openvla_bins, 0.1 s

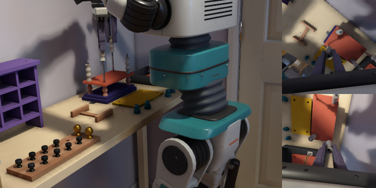R -138 -253 1769, 4 96 29, -85 -12 51, 22. L -163 -194 1579, 4 96 29, -22 -28 93, 22. Base. Camera 510, -4 -96 -29

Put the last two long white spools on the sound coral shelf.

128 131 129 128 128 128 1 128 131 129 128 128 128 0 128 128 128
